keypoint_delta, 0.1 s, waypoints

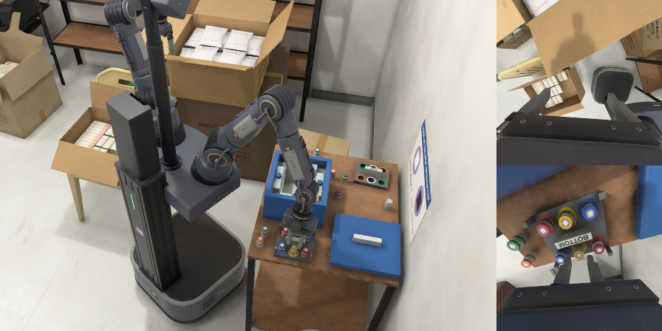R 192 1363 956, -11 97 -22, 90 0 -43, 29. L -359 1144 1859, 0 100 0, 71 0 -71, 110. Base. Camera 1436, 2 72 70, 100 -2 0

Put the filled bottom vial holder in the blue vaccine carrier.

R504473499505501515482501509 L500500500500500500500500500 B500500500
